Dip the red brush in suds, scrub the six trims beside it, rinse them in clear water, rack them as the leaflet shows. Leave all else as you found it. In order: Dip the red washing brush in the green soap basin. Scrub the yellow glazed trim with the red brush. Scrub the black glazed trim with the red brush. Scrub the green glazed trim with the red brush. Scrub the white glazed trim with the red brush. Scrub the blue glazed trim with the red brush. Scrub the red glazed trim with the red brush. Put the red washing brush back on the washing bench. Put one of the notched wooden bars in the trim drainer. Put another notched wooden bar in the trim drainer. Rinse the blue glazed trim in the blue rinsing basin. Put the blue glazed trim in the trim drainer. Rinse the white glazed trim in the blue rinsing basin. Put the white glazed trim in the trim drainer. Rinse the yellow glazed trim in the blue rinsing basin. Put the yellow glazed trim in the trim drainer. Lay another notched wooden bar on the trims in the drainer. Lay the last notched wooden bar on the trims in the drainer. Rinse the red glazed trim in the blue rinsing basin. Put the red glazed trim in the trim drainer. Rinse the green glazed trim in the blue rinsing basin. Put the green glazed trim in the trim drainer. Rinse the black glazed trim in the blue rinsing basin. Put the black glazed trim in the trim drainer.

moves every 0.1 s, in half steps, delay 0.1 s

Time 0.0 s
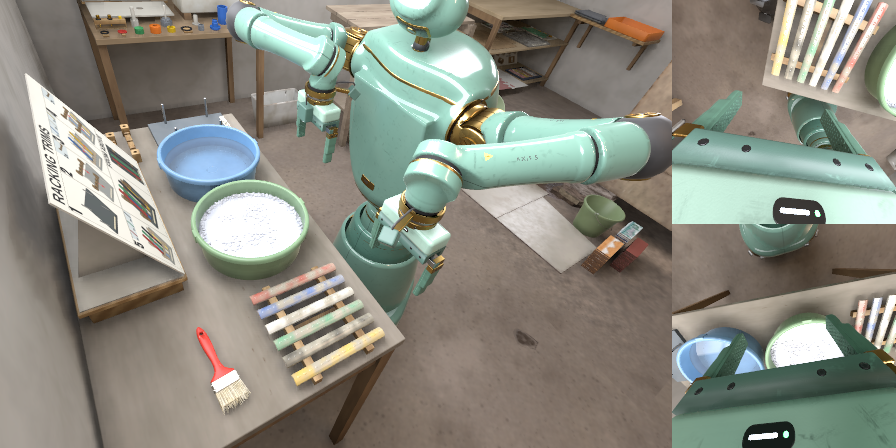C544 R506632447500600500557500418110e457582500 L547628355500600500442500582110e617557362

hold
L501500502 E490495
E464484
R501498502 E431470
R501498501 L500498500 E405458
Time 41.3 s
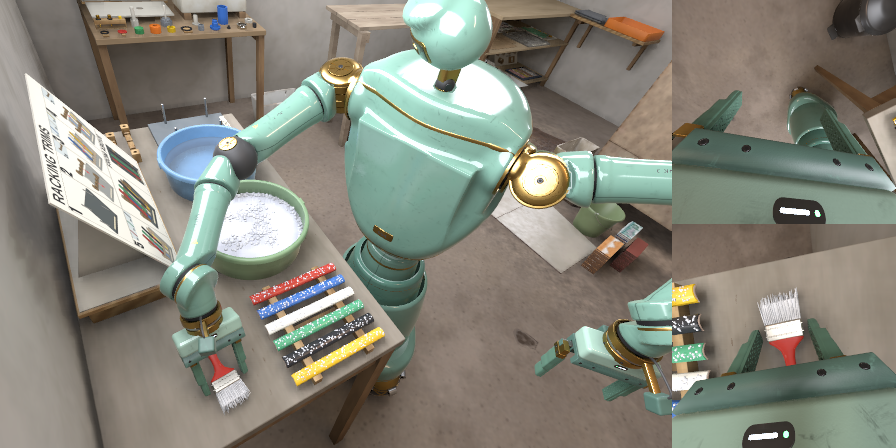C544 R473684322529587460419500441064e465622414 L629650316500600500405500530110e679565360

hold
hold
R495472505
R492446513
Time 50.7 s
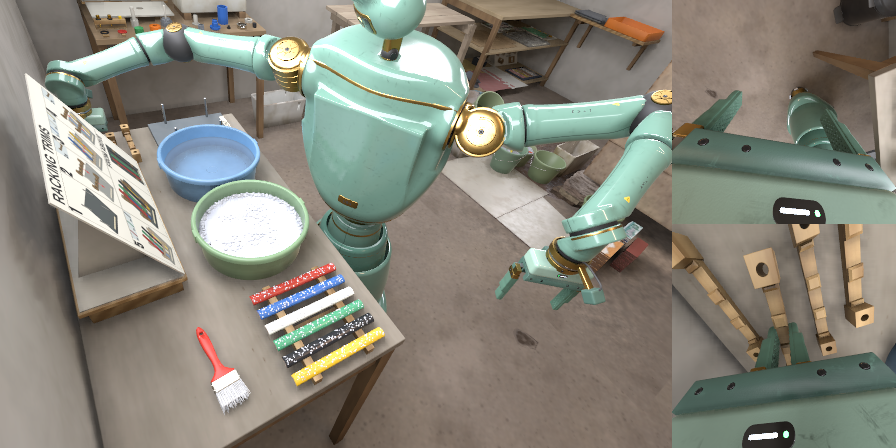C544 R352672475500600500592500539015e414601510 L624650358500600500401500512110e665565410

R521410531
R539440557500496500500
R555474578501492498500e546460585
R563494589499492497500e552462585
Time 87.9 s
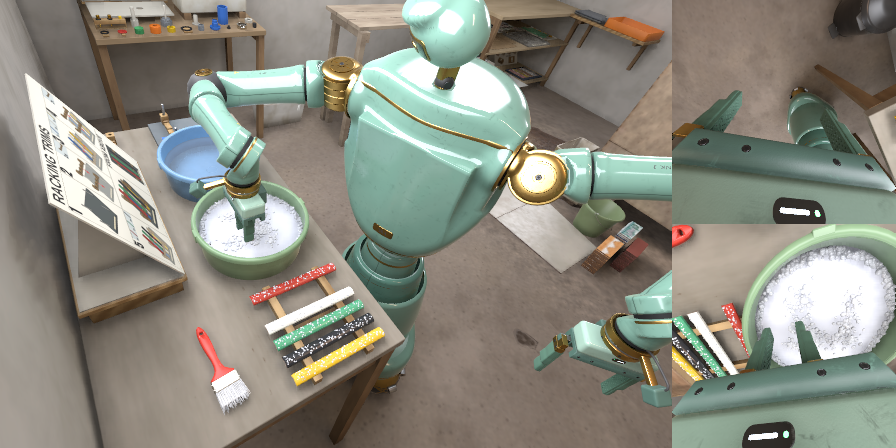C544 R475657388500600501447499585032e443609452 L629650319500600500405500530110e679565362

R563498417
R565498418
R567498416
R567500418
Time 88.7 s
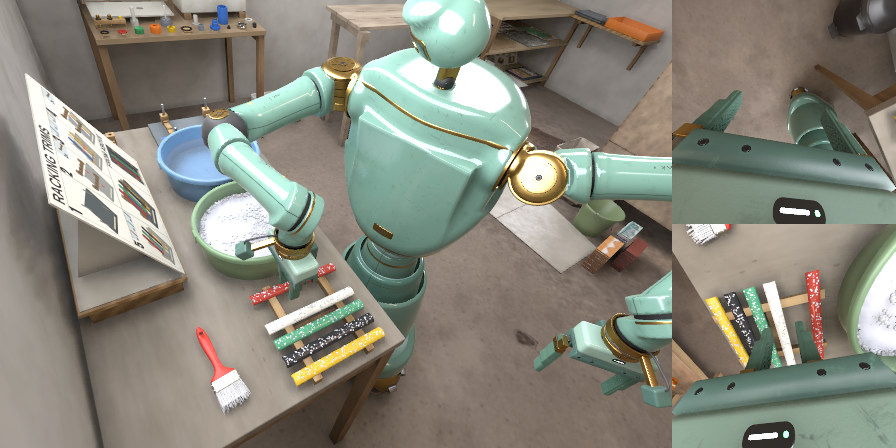C544 R501657356500600501447499585032e462609416 L630650319500600500405500530110e679565362

hold
hold
hold
hold
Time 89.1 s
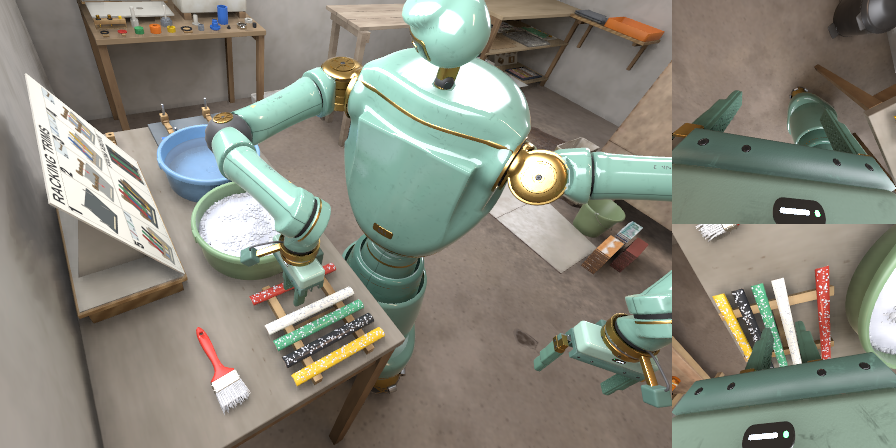C544 R501657355500600500447500585032e462609415 L629650319500600500405500530110e679565362

hold
hold
hold
R513518508
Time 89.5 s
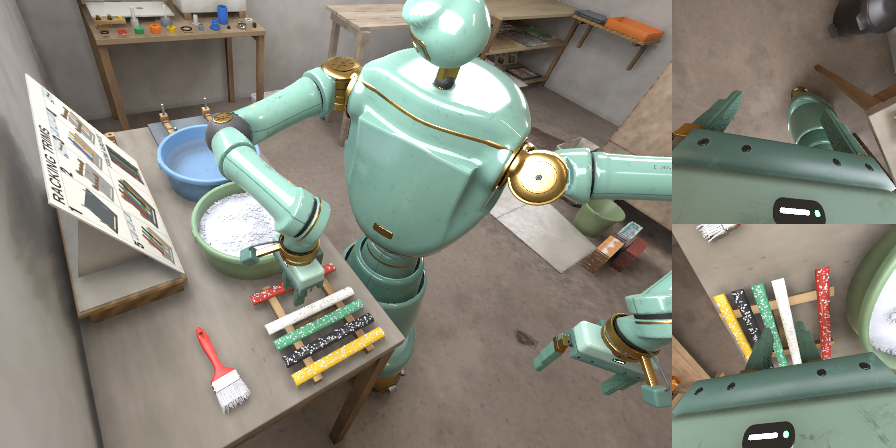C544 R502657355500600500448500585032e462609415 L629650319500600500405500530110e679565362

R527540519
R542560527
R548572530
R540572525e511542506
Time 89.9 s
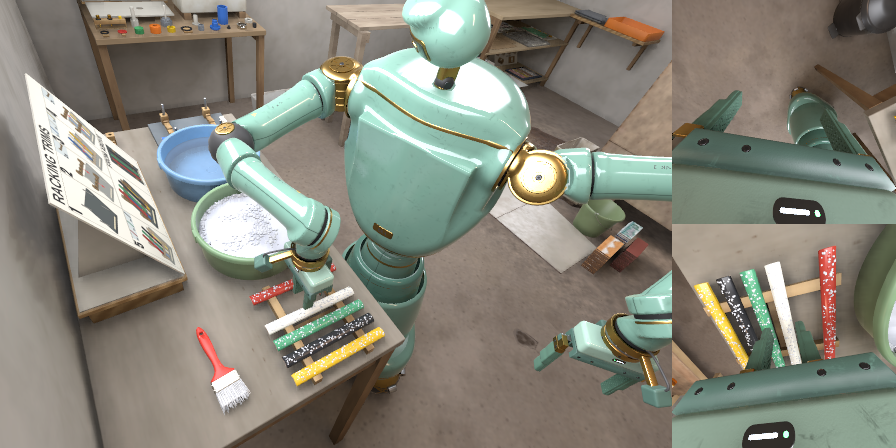C544 R510671361500600500447500585032e464618416 L630650319500600500405500530110e679565362

R525568518e509536508
R512556510
R506546503
R502524500
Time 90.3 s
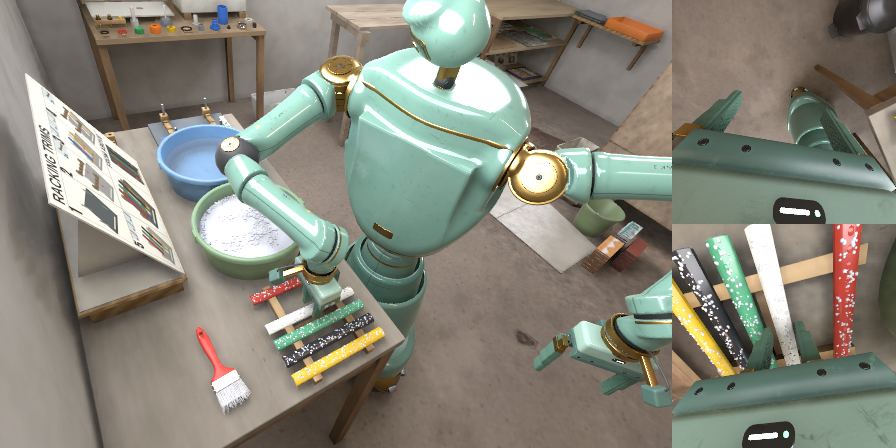C544 R513681362500600500447500585032e466624417 L629650319500600500405500530110e679565362

hold
hold
R500500502500500498468
hold
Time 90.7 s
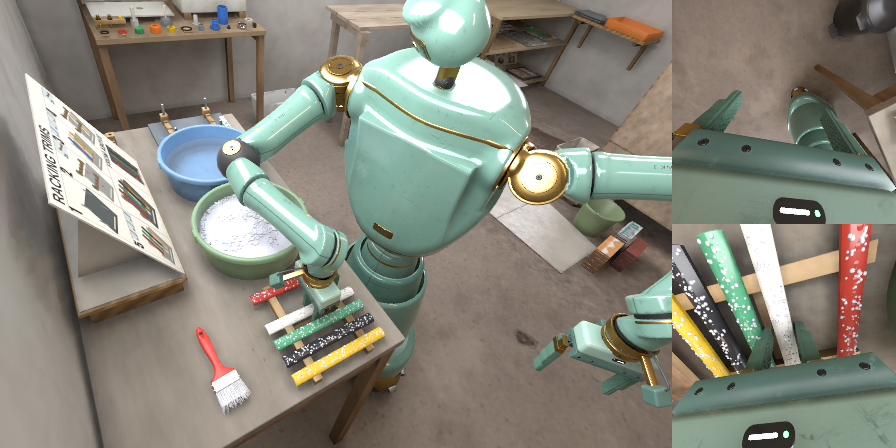C544 R513683362501600500447500585023e466625417 L630650319500600500405500530110e679565362

hold
R500498500
hold
hold
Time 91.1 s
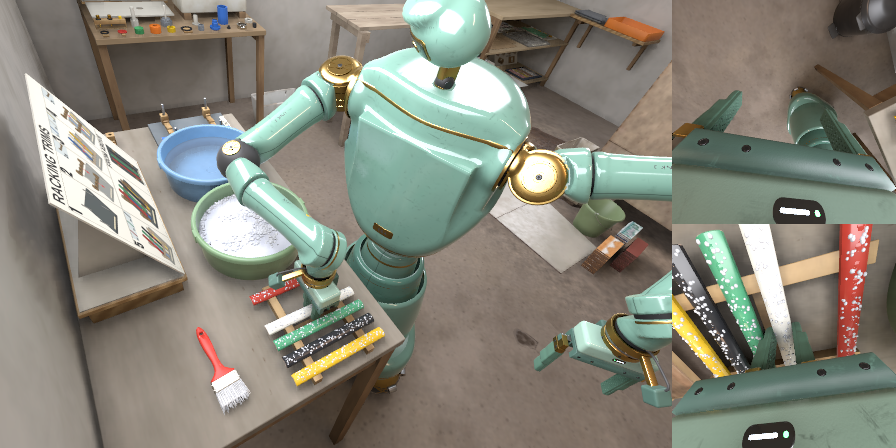C544 R513683362501600500447500585023e466625417 L629650319500600500405500530110e679565362

hold
R500472502
R500442502
R500418500
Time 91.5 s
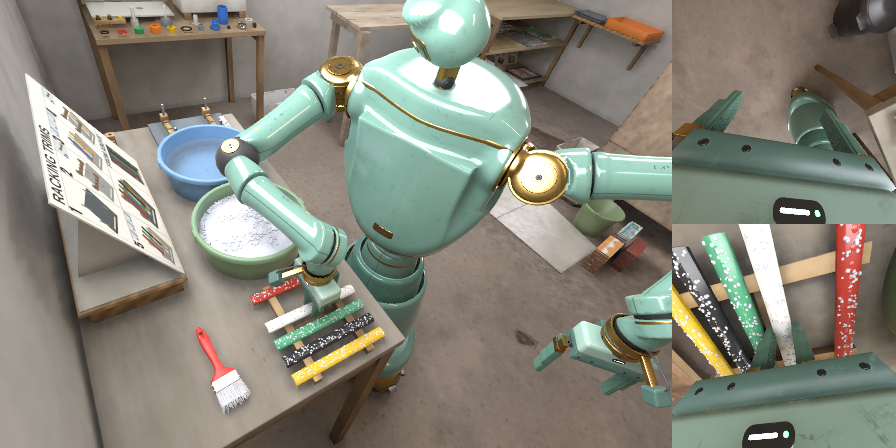C544 R513677362501600500447501585023e465622416 L629650319500600500405500530110e679565362

R497408504
R478412521
R455428539
R432458555
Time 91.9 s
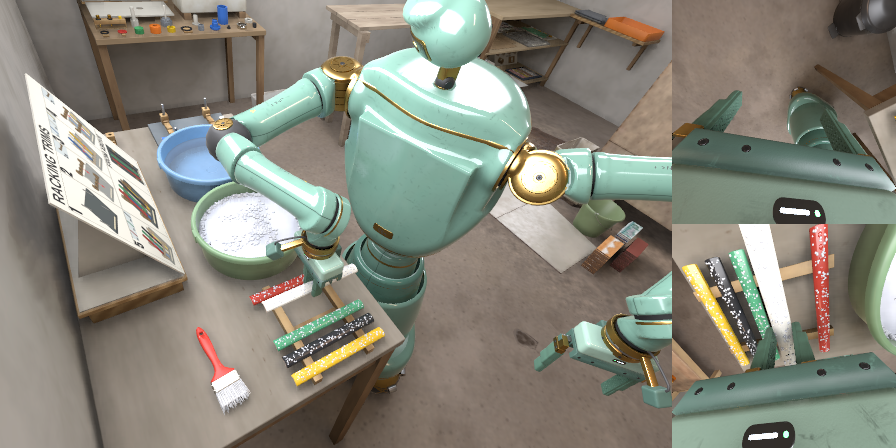C544 R508659366501600499447501585023e459611419 L630650318499600500405499530110e679565362

R420486565
R415498571
R416500575
R420500578
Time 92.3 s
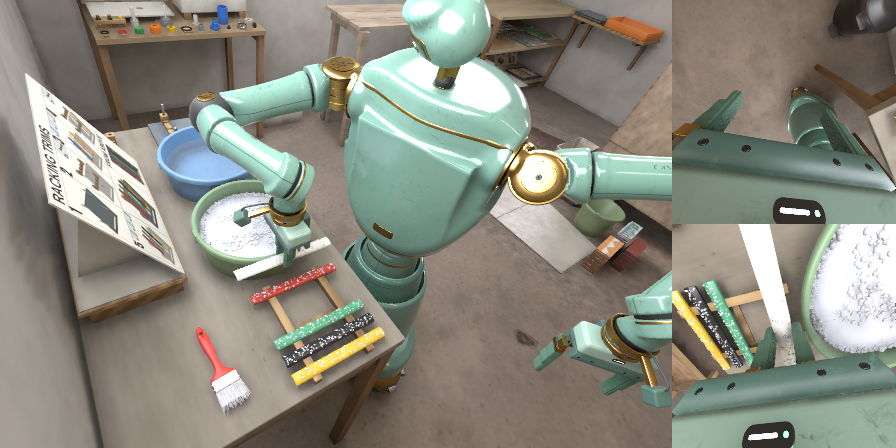C544 R489657383501600499447501585023e447608438 L629650319499600500405499530110e679565362

R423502582
R427502585
R430500588
R432500590
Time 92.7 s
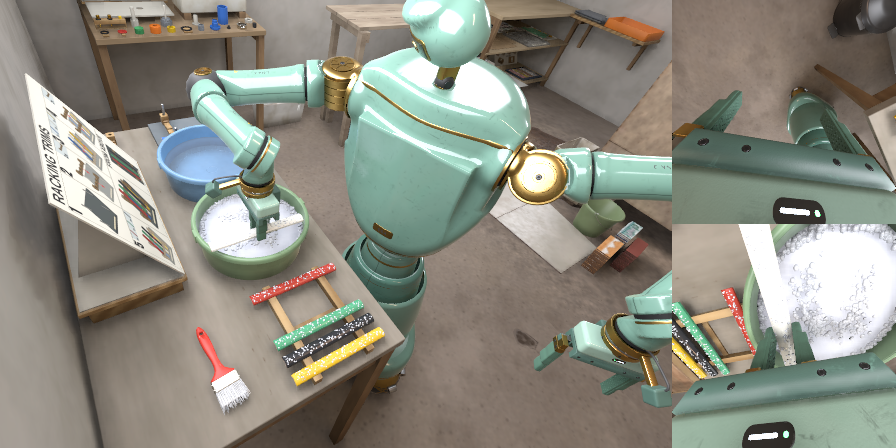C544 R475657399501600500447501585023e442606462 L629650319499600500405499530110e679565362

R434502590500500502500
R434502592
R436500593
R438500591
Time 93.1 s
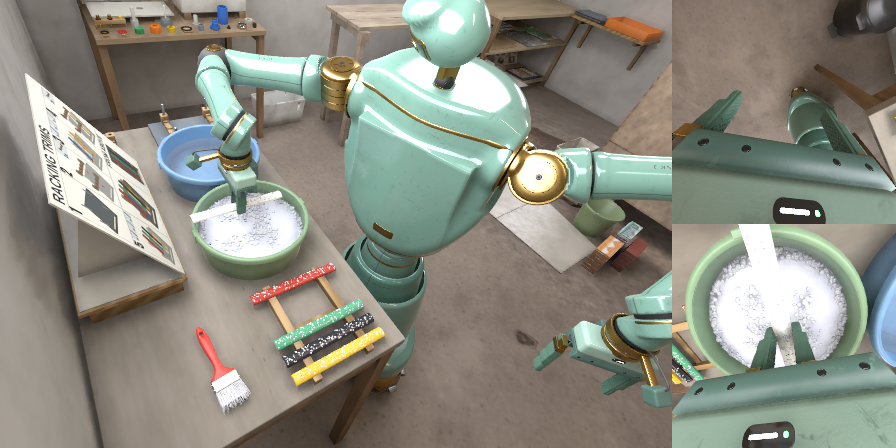C544 R460657421500600499447501585023e444602489 L629650319499600500405499530110e679565362

R440500591
R443500594
R449500597
R453498599
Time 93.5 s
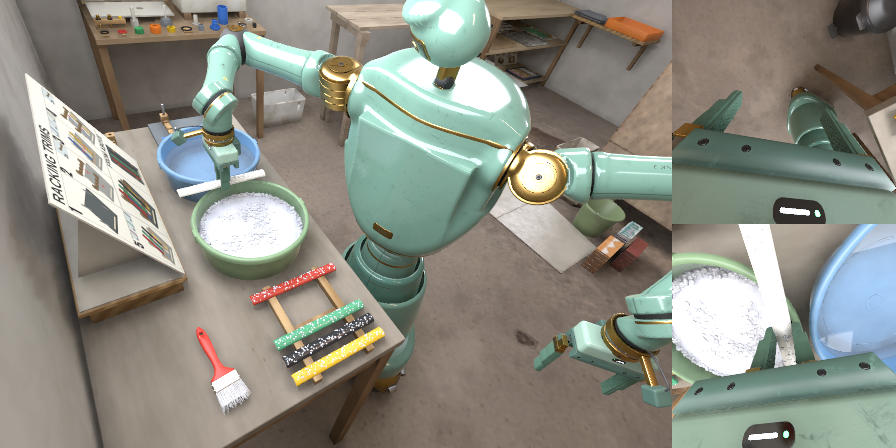C544 R450657439500600499447501585023e454597511 L629650319499600500405499530110e679565362

R457498600
R460500603
R462502601e566478564
R468518590
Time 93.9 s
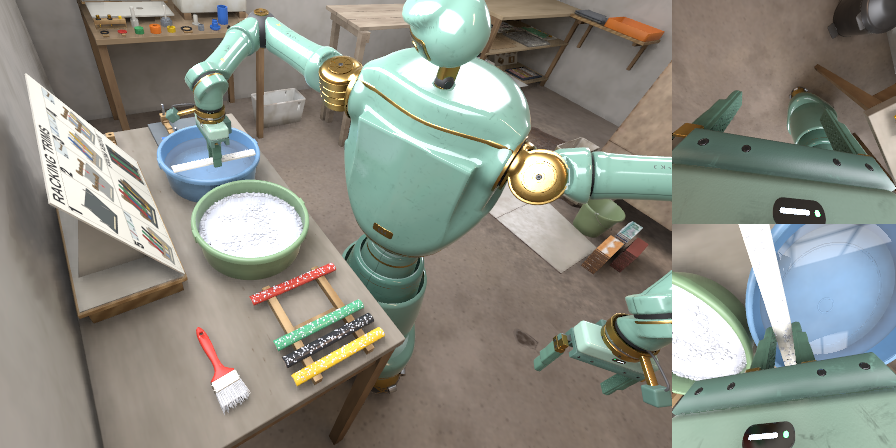C544 R441657460500600499447501585023e468591526 L629650319499600500405499530110e679565362

R473540573
R485566540
R493582515
R491576515
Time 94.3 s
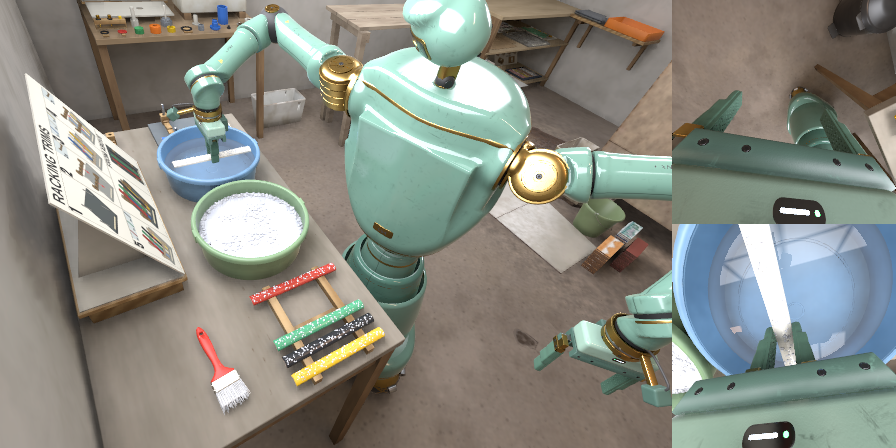C544 R437670471501600500447500585023e471590529 L630650319499600500405499530110e680565362

R483556530e498512500
R477528539
R476508536
R494500509
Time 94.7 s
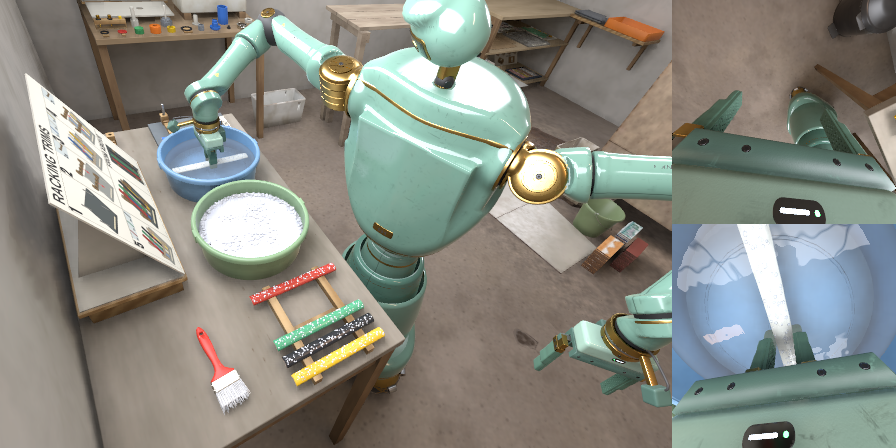C544 R433678478500600500447500585023e472591530 L629650319500600500405500530110e679565362

R516498476
R525498460
R522498465
R505500495
